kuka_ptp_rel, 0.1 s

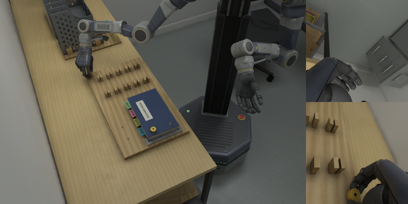R joints 81 46 24 39 20 -88 -99, 200 -695 799, 0 0 -100, 100 0 0, 17, tips 15 30 124, 24 62 125, 6 62 125, -10 41 60, -21 39 54. L joints 18 8 -68 112 -41 -90 -116, 459 102 980, 94 34 2, -4 6 100, 30, tips 15 -24 124, 21 -69 126, 4 -69 125, -13 -70 122, -28 -72 109. Torso joints 626. Base. Camera 1238 -129 1843, -64 -15 -75, -18 98 -3

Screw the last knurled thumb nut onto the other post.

R: PTP_REL {A1 -0.18, A2 0.65, A3 -0.38, A4 1.82, A5 0.03, A6 -2.88, A7 0.30}
R: GRIP(2.7)
L: GRIP(29.9)
